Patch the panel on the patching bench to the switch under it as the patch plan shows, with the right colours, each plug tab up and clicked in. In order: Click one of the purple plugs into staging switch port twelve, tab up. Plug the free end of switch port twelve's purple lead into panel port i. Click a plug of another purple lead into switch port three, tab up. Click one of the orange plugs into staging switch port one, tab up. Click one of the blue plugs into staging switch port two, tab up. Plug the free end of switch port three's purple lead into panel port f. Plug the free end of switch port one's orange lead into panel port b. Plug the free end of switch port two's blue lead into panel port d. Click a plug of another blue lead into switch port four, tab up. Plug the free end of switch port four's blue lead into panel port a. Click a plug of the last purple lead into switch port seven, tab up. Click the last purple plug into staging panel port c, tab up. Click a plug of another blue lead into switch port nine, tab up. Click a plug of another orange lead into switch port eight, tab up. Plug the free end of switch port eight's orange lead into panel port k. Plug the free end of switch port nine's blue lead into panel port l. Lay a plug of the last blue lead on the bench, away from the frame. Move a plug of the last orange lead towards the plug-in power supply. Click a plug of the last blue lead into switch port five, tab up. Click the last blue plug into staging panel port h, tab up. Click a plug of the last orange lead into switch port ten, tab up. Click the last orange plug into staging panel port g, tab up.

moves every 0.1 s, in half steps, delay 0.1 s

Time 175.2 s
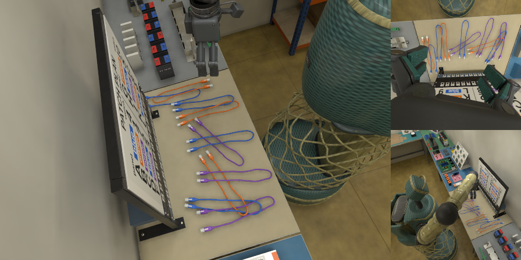C562 R494631376500600500492500400112e548536476

hold
B497500497
B491500488
B482500475
B473501462
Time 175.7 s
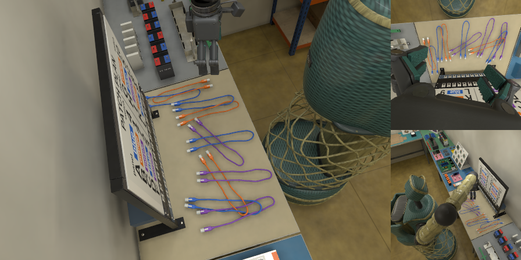C562 R496631380500600500489500401112e555536478

R505496503 B464502451
B457502442
B451503436
R502500498 B446504428
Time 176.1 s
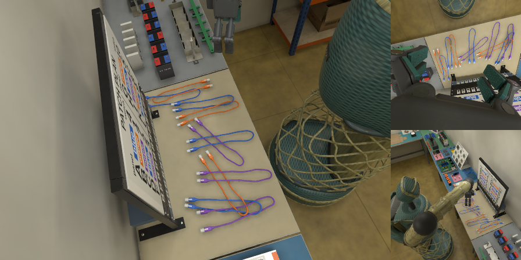C562 R512631400500600500472500404112e586536487

B443504425
B441504424
B441504423
B443504425
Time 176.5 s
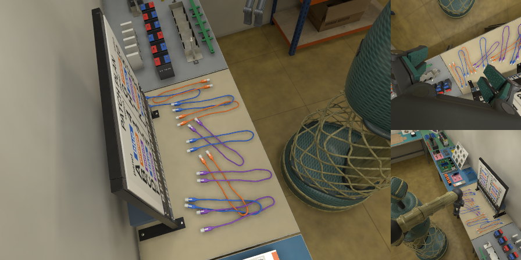C562 R539631421500600500451500413112e631536489

B447504430
B452503437
B458502446
B465502454
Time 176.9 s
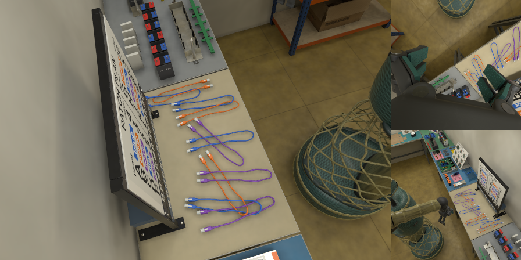C562 R562631433500600500437500423112e660536485

B473501464
R497500499 B482501477
B491501489
R493502499 B497501500
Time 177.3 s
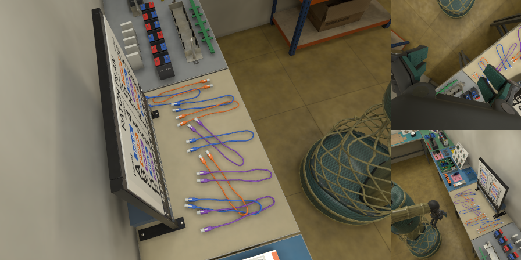C562 R576631437499600500430500429112e681536479

B499501509
B498501517
B497501526
R500500496 B496500535
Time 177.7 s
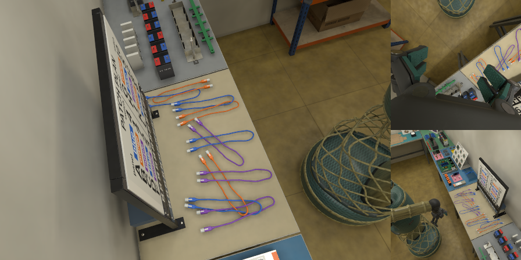C562 R573631430500600500433500426112e677536477

B494500543
B493500550
R501498497 B492500557
B491500563
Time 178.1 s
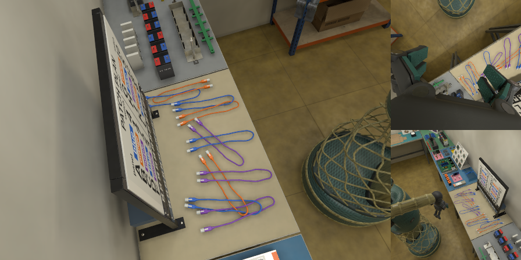C562 R568631410500600500444500417112e664536471

B490500569
R500500498 B490500574
B489500578
B489500581
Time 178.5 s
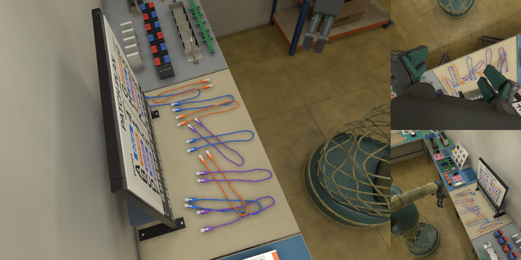C562 R566631380500600500463500407112e648536460

B488500584
B488499586
B487499587
B487499587
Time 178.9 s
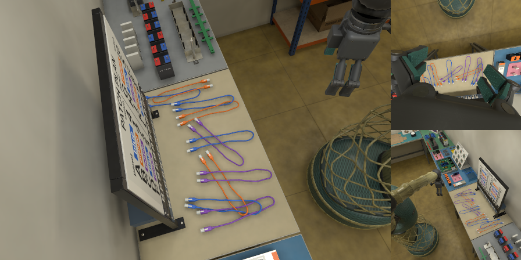C562 R572631346500600500487500401112e631536443

B488499586
B488499584
B489499580
B489500576
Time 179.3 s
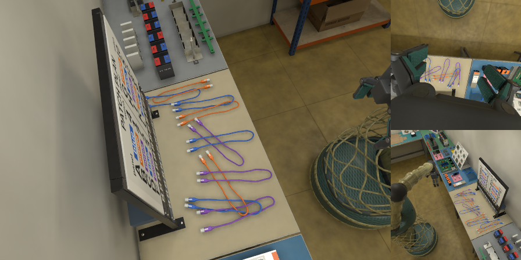C562 R583631318500600500508500400112e622536428

B490500571
B490500567
B491500561
B492500554
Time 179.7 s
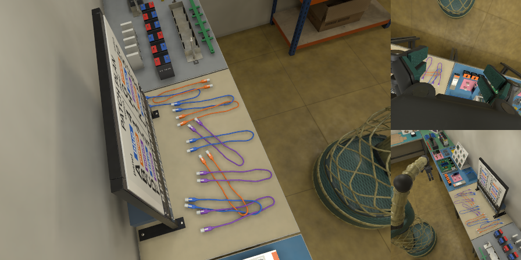C562 R600631294500600500529500404112e615536409

B493500546
R499500502 B494500538
B496500530
R499500501 B497500522
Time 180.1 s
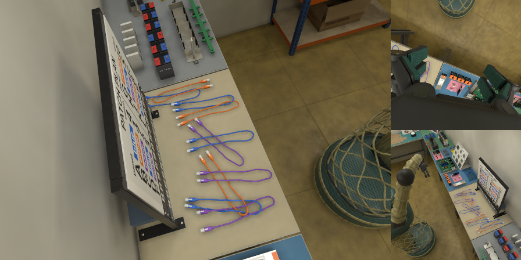C562 R613631281499600500541500409112e613536396

R499500501 B498500513
hold
R500498503
hold
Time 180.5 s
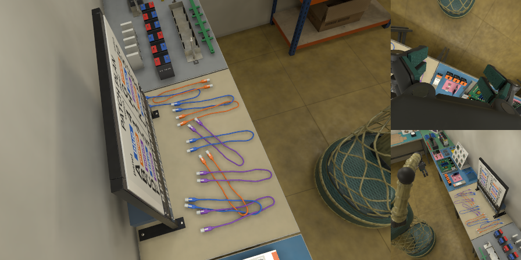C562 R617631278500600500544500410112e613536392

hold
hold
hold
E490497
E466489
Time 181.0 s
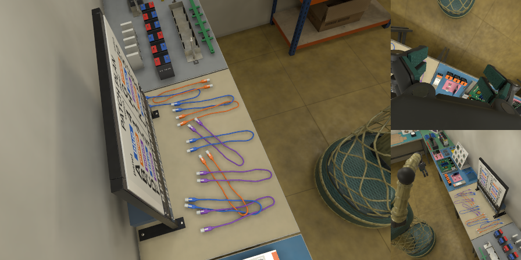C562 R616631278500600500544500410112e613536392

E432479
E399469
E378462
E373461
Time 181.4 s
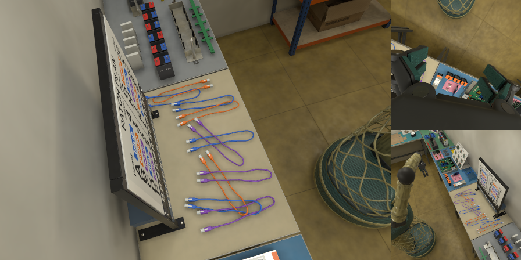C562 R616631278500600500544500410112e613536392

E387465
E416474
hold
hold
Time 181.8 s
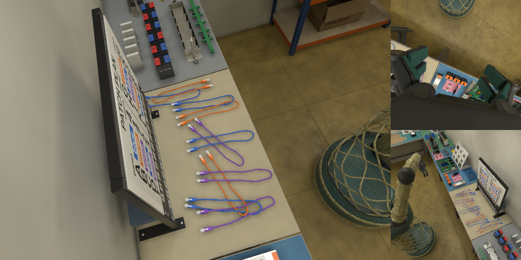C562 R616631278500600500544500410112e613536392

hold
hold
hold
hold
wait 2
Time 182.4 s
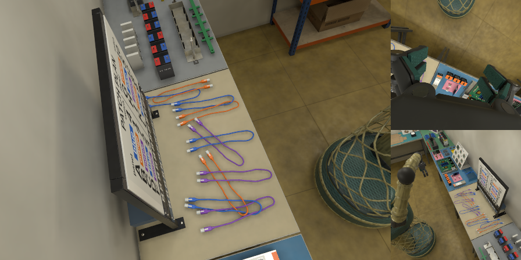C562 R616631278500600500544500410112e613536392

R500502498498502498500
R496506496496506496500
R490512492494510494500
R486516488490516492500
R482522486486522490500
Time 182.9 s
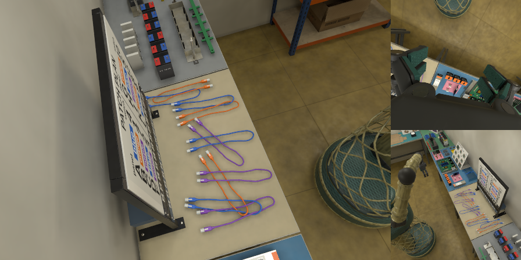C562 R615632278502600497540497408112e611537393

R478526484482526486500
R472528482480530482500
R464530480478536480500e472516518
R458532476478542478500
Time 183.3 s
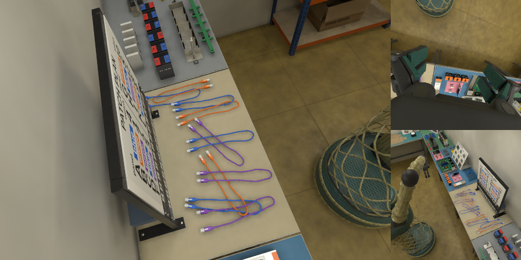C562 R610638273512598482517480404112e605541397

R452532476476546478500
R442534478474550476500
R432536482472554472500
R422536486472558470500
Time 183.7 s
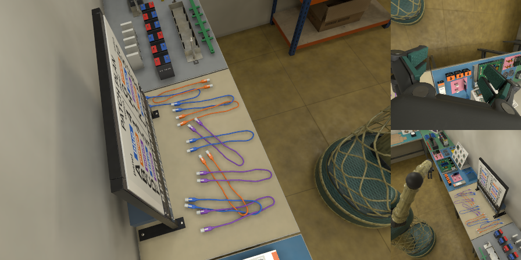C562 R598646269518590459479463409112e597546402

R414538490474562470500
R406540496474566470500
R398542506474568470500e460534534
R390546518474568472500e458538538
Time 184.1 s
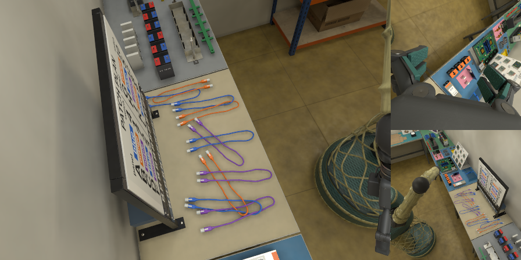C562 R579654267512576436433458439112e588553408

R384548530474568472500
R384552540476568474500
R386554550478568476500
R390556560478566476500e470534530
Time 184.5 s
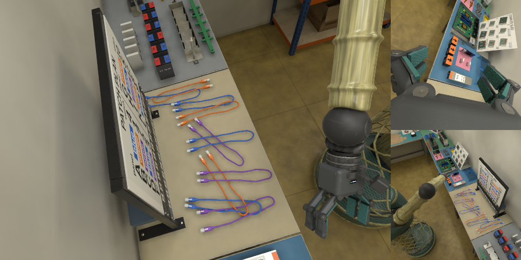C562 R555665274490562422406468487112e580561416

R394556570480562480500
R402558578482560482500
R414556580484556484500e480528522
R424552580484552488500e482526520
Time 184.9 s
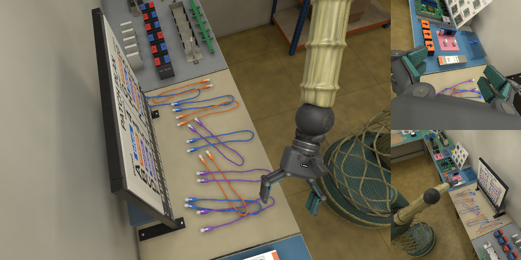C562 R533677290464554424407485533112e574569423

R434548576488546490500e484522518
R444544574490540492500e488520516
R456536566492534494500e490516512
R466530554494530496500e492514508
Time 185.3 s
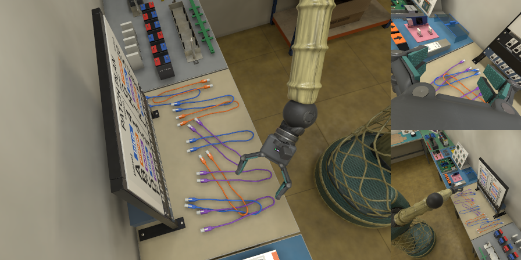C562 R520687306445550434422496562112e571574428

R474522542494524496500e494510504
R484518530496516498500e496506502
R492508516
hold
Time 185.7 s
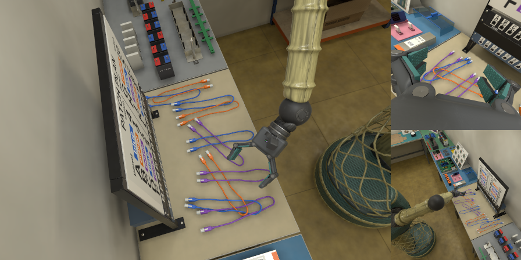C562 R515691314437549440431500573112e570575429

hold
hold
hold
R490506504500506500460
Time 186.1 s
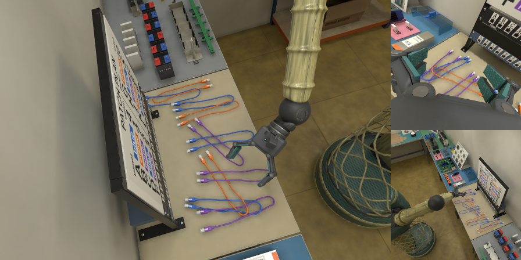C562 R515692315437549441432500573112e570576429

R476516508498514502460
R460530512496526504460
R446540518496536506460
R442544522496542508460e476530430
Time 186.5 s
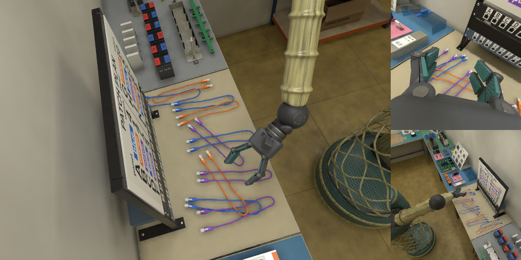C562 R508696317428547449442500582066e566580422

R440544524496546510468e474538422
R442544522496548512500e472548422
R442546524498548512500e474552422
R442546522498546510500e478554424
